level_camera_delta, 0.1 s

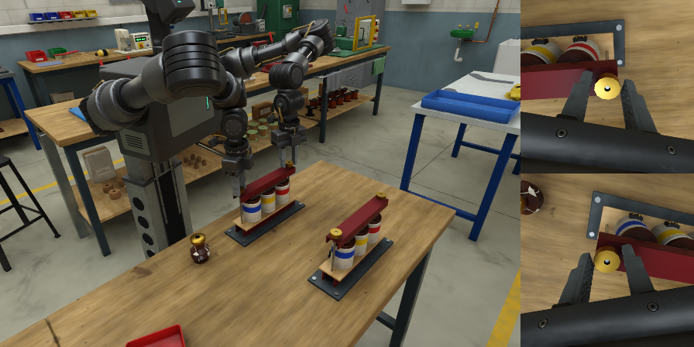R -78 516 820, 0 100 0, 34 -1 94, 35. L 81 515 977, 1 100 0, 89 0 46, 35. Base. Camera 695, -2 49 87, 100 3 0

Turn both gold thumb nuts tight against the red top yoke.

R500500501500491500500 L500500500500491500500 B500500500
